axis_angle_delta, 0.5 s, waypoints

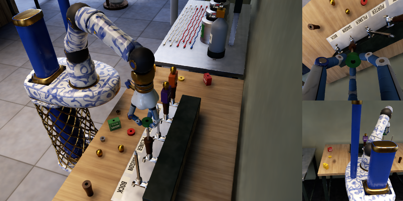R 525 -298 311, 1 0 -100, 86 51 1, 34, tips 0 -25 146, 23 13 146, -21 13 146. Base. Camera 763 -865 941, -27 70 -66, 94 33 -4

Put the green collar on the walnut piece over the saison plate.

position: 0.0 0.0 -3.5; rotation: -0.45 -0.31 -0.84 0.6; gripper: 2.1; thumb: 0.0 0.7 -0.3; index: -1.2 -0.7 -0.5; middle: 1.1 -0.5 -0.5
base: 0.0 0.0 0.0
